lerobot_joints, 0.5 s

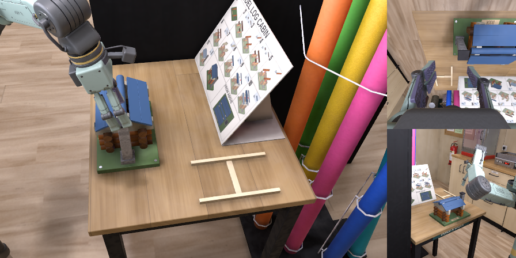R joints -81 107 51 129 -117 -97 130, 562 44 229, 26 -4 -96, 12 99 -1, 70. Torso joints 619. Base. Camera 536 -540 773, 22 65 -73, 96 -29 3
{"j1.pos": -81.4, "j2.pos": 106.5, "j3.pos": 51.0, "j4.pos": 129.3, "j5.pos": -116.9, "j6.pos": -96.9, "j7.pos": 129.5, "grip.pos": 58, "t1.pos": 619.2, "forward.pos": 0.0, "left.pos": 0.0, "turn_left.pos": 0.0}

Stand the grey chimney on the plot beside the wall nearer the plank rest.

{"j1.pos": -76.6, "j2.pos": 110.2, "j3.pos": 49.3, "j4.pos": 128.7, "j5.pos": -119.7, "j6.pos": -96.5, "j7.pos": 123.5, "grip.pos": 58, "t1.pos": 619.2, "forward.pos": 0.1, "left.pos": 0.0, "turn_left.pos": 0.0}
